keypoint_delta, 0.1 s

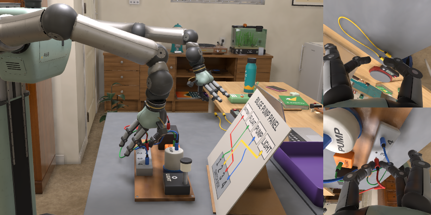R -34 456 1157, -15 94 30, -88 1 -47, 5, tips 0 -12 144, 23 78 145, 0 11 146, -23 78 145. L 244 459 1732, 38 92 -10, -52 30 80, 26, tips 0 23 129, 23 -96 135, 0 -21 131, -23 -101 131. Base. Camera 551, 1 28 96, 100 -3 0

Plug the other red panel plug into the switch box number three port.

R500500500495500497504500502t500528483i500500500m500455466r500500500 L519508507481504522500507524t500500500i500496496m500500499r500498498 B500500500
